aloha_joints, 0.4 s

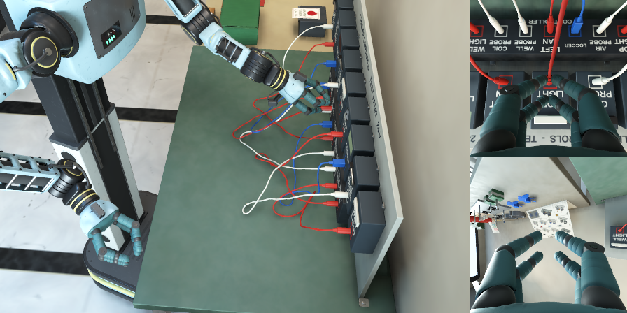R joints 22 99 -90 136 -46 -70 45, 354 -421 226, 87 -32 -37, 35 94 1, 18, tips 19 -17 131, 19 17 131, -19 17 131, -19 -17 131. L joints 18 18 -34 100 -22 -69 -32, 602 192 220, 81 26 -53, -30 95 1, 3, tips 19 11 131, 19 -9 130, -19 -6 130, -19 7 130. Torso joints 899. Base. Camera 749 -775 1112, -25 59 -76, 92 39 0
[0.309, 0.316, -0.601, 1.738, -0.389, -1.206, -0.567, 0.03, 0.019, 0.011, 0.131, 0.019, -0.009, 0.130, -0.019, -0.006, 0.130, -0.019, 0.007, 0.130, 0.379, 1.723, -1.575, 2.375, -0.796, -1.230, 0.785, 0.16, 0.019, -0.017, 0.131, 0.019, 0.017, 0.131, -0.019, 0.017, 0.131, -0.019, -0.017, 0.131, 0.899, 0.000, 0.000, 0.000]

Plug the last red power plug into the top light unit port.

[0.345, 0.308, -0.575, 1.702, -0.320, -1.220, -0.602, 0.00, 0.019, 0.008, 0.130, 0.019, -0.005, 0.129, -0.019, -0.004, 0.130, -0.019, 0.004, 0.130, 0.379, 1.723, -1.575, 2.375, -0.796, -1.230, 0.785, 0.16, 0.019, -0.017, 0.131, 0.019, 0.017, 0.131, -0.019, 0.016, 0.131, -0.019, -0.017, 0.131, 0.899, 0.000, 0.000, 0.000]
